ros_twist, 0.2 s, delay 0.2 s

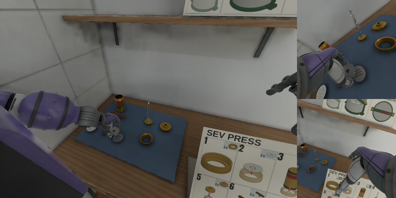R 395 -75 425, -6 33 -94, 98 18 0, 72, tips 15 -12 123, 15 106 124, 6 44 75, -10 40 66. L 364 426 55, 0 0 -100, -97 -23 0, 50, tips 15 -14 125, 23 -79 126, 6 -79 125, -10 -41 62. Base. Camera 109 47 572, 68 43 -59, 54 -84 0

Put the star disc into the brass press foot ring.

right_twist: {linear: {x: 0.000, y: 0.000, z: 0.000}, angular: {x: 0.00, y: 0.00, z: 0.00}}
right_gripper: {position: 0.072}
right_thumb: {thumb_x: 0.000, thumb_y: 0.000, thumb_z: 0.000}
right_index: {index_x: 0.000, index_y: 0.000, index_z: 0.000}
right_middle: {middle_x: 0.000, middle_y: 0.000, middle_z: 0.000}
right_ring: {ring_x: 0.000, ring_y: 0.000, ring_z: 0.000}
left_twist: {linear: {x: 0.101, y: -0.227, z: 0.025}, angular: {x: -0.03, y: -0.02, z: -0.61}}
left_gripper: {position: 0.036}
left_thumb: {thumb_x: 0.000, thumb_y: 0.000, thumb_z: 0.000}
left_index: {index_x: 0.000, index_y: 0.000, index_z: 0.000}
left_middle: {middle_x: 0.000, middle_y: 0.000, middle_z: 0.000}
left_ring: {ring_x: 0.000, ring_y: 0.000, ring_z: 0.000}
cmd_vel: {linear: {x: 0.000, y: 0.000}, angular: {z: 0.00}}
